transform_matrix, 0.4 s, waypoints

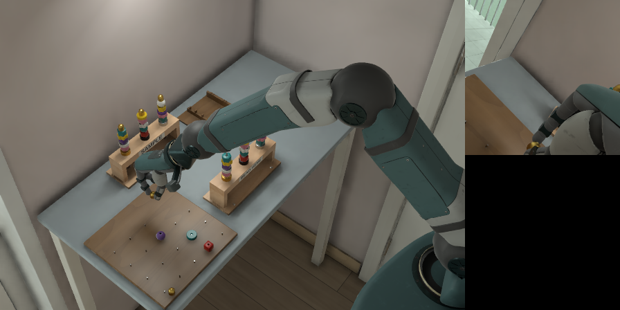R 624 284 83, -2 8 -100, 95 32 1, 2, tips 15 34 125, 16 58 126, 7 44 67. Base. Camera -91 673 1090, 51 -44 -74, -64 -76 2
matrix: -0.322 0.946 -0.021 0.624 0.943 0.323 0.079 0.284 0.081 0.006 -0.997 0.083; gripper: 0.002; thumb: 0.015 0.034 0.125; index: 0.016 0.058 0.126; middle: 0.007 0.044 0.067
base: 0.000 0.000 0.000

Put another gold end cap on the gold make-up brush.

matrix: -0.189 0.982 -0.014 0.581 0.979 0.190 0.074 0.179 0.075 0.000 -0.997 0.159; gripper: 0.001; thumb: 0.016 0.042 0.123; index: 0.017 0.052 0.124
